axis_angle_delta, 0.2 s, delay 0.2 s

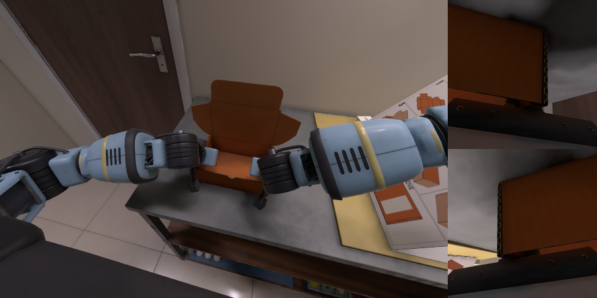R 544 -48 850, 63 -4 -77, 4 100 -2, 10. L 550 163 850, 63 0 -78, 1 100 1, 9. Base. Head 13 47. Camera 200 18 1287, 66 16 -73, 23 -97 0

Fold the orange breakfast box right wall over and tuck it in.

right position: 0.0 0.0 -0.1; rotation: -0.67 -0.18 -0.72 0.7; gripper: 2.4
left position: 0.0 0.1 -0.1; gripper: 2.4
base: 0.0 0.0 0.0
